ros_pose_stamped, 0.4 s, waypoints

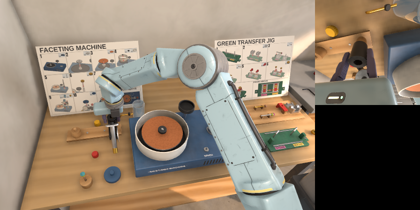R 379 -515 75, 0 -3 -100, -100 0 0, 41. Base. Camera 344 29 690, -16 -69 -71, -98 19 4
pose: {position: {x: 0.3793, y: -0.5154, z: 0.0748}, orientation: {x: 0.706, y: -0.708, z: 0.010, w: 0.008}}
gripper: {position: 0.0408}
base: {forward: 0.0000, left: 0.0000, turn_left: 0.000}

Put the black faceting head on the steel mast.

pose: {position: {x: 0.3807, y: -0.5154, z: 0.0748}, orientation: {x: 0.707, y: -0.707, z: 0.010, w: 0.008}}
gripper: {position: 0.0283}
base: {forward: 0.0001, left: 0.0000, turn_left: 0.000}
